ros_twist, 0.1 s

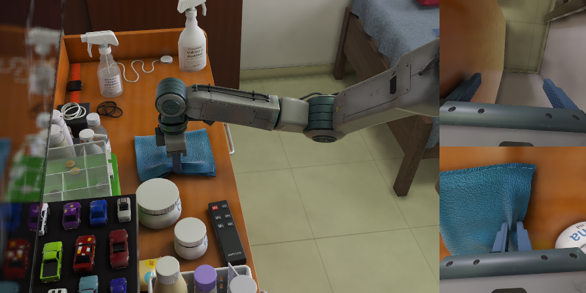R 558 -530 812, 0 1 -100, -2 100 1, 13. L 599 240 817, 0 0 -100, 0 100 0, 110. Camera 577 367 1697, -10 -73 -68, -99 14 1

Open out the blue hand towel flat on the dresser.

right_twist: {linear: {x: 0.000, y: 0.000, z: 0.000}, angular: {x: 0.00, y: 0.00, z: 0.00}}
right_gripper: {position: 0.010}
left_twist: {linear: {x: 0.000, y: 0.000, z: 0.000}, angular: {x: 0.00, y: 0.00, z: 0.00}}
left_gripper: {position: 0.110}
